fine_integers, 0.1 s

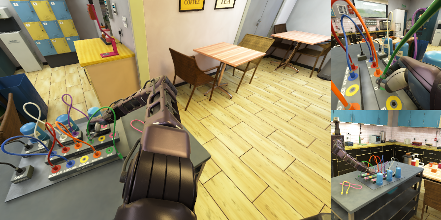R 438 -446 76, 27 66 -71, 95 -28 10, 0, tips 23 31 103, 13 49 105, 6 38 53, -9 36 47, -18 35 42. Base. Head -86 41. Camera 55 -88 590, 5 -75 -66, -100 -7 0
43800,-44586,7568,-20461,-15947,-9317,0,2311,3105,10320,1345,4934,10493,580,3757,5281,-865,3583,4669,-1849,3500,4223,0,0,0,-14987,7233

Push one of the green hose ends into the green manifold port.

43805,-44599,7619,-20435,-15944,-9327,0,1511,4105,10020,1445,3827,10091,577,3763,5281,-891,3513,4730,-1765,3427,4298,-2,2,3,-14979,7233
